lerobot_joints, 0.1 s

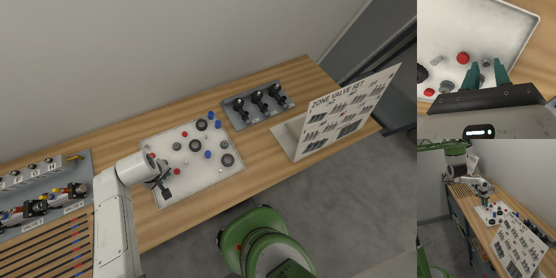R joints -97 64 107 90 -63 -75 -24, 640 299 38, 0 0 -100, -39 92 0, 34. Torso joints 594. Base. Head -28 68. Camera 492 168 629, 33 -18 -93, -47 -88 0
{"j1.pos": -96.8, "j2.pos": 64.4, "j3.pos": 106.8, "j4.pos": 89.7, "j5.pos": -63.5, "j6.pos": -74.6, "j7.pos": -23.5, "grip.pos": 36, "t1.pos": 593.6, "forward.pos": 0.0, "left.pos": 0.0, "turn_left.pos": 0.0, "pan.pos": -28.0, "tilt.pos": 68.0}

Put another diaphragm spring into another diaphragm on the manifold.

{"j1.pos": -96.7, "j2.pos": 63.2, "j3.pos": 107.4, "j4.pos": 88.2, "j5.pos": -62.6, "j6.pos": -73.6, "j7.pos": -22.9, "grip.pos": 36, "t1.pos": 593.6, "forward.pos": 0.0, "left.pos": 0.0, "turn_left.pos": 0.0, "pan.pos": -28.1, "tilt.pos": 67.9}
